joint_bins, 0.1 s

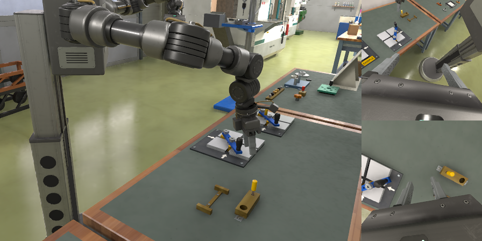R joints 87 47 -105 82 -63 -7 -51, 606 -408 141, 21 -2 -98, -7 -100 0, 45. L joints 94 64 -75 107 -72 48 -131, 448 276 409, -15 -76 -63, -98 19 1, 110. Torso joints 875. Base. Camera 202 -1234 610, 18 90 -40, 98 -18 4

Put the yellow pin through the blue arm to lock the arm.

124 138 129 131 136 122 128 104 128 128 128 128 128 128 128 255 128 128 128 128
